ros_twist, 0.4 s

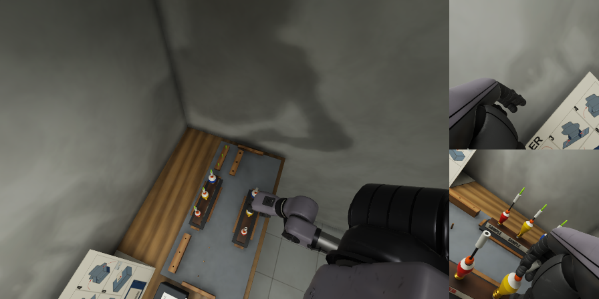R 207 -281 164, 8 1 -100, 98 17 9, 24, tips 16 27 124, 22 65 125, 5 68 126, -11 40 66, -27 38 60. L 450 340 395, 0 0 -100, -100 0 0, 96, tips 15 12 123, 26 -105 124, 5 -106 125, -16 -106 122, -40 -102 103. Base. Head -54 60. Camera 199 -54 987, 29 -40 -87, -81 -58 0

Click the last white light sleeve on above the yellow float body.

right_twist: {linear: {x: -0.005, y: 0.000, z: 0.003}, angular: {x: -0.09, y: 0.06, z: 0.00}}
right_gripper: {position: 0.023}
right_thumb: {thumb_x: 0.000, thumb_y: 0.000, thumb_z: 0.000}
right_index: {index_x: 0.000, index_y: 0.003, index_z: 0.000}
right_middle: {middle_x: 0.000, middle_y: -0.003, middle_z: -0.002}
right_ring: {ring_x: 0.000, ring_y: 0.000, ring_z: 0.000}
right_little: {little_x: 0.000, little_y: 0.000, little_z: 0.000}
left_twist: {linear: {x: 0.000, y: 0.000, z: 0.000}, angular: {x: 0.00, y: 0.00, z: 0.00}}
left_gripper: {position: 0.096}
left_thumb: {thumb_x: 0.000, thumb_y: 0.000, thumb_z: 0.000}
left_index: {index_x: 0.000, index_y: 0.000, index_z: 0.000}
left_middle: {middle_x: 0.000, middle_y: 0.000, middle_z: 0.000}
left_ring: {ring_x: 0.000, ring_y: 0.000, ring_z: 0.000}
left_little: {little_x: 0.000, little_y: 0.000, little_z: 0.000}
cmd_vel: {linear: {x: 0.000, y: 0.000}, angular: {z: 0.000}}
head: {pan: 0.00, tilt: 0.00}
